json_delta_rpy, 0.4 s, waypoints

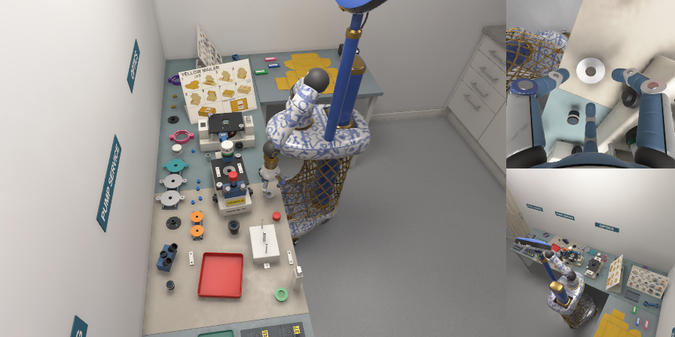R 261 320 869, 0 -1 -100, 100 -4 0, 70, tips 0 -43 147, 37 22 146, -37 21 146. Base. Camera 469 1276 2093, -9 -66 -75, -99 13 0

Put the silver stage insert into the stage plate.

{"arm": {"position": {"x": -1.0, "y": 2.1, "z": -53.6}, "rotation": {"roll": 0.7, "pitch": 0.4, "yaw": -0.1}, "grip": 0.50, "thumb": {"thumb_x": 0.0, "thumb_y": -0.1, "thumb_z": 0.0}, "index": {"index_x": 0.0, "index_y": 0.5, "index_z": -0.1}, "middle": {"middle_x": -0.1, "middle_y": 0.3, "middle_z": -0.1}}}
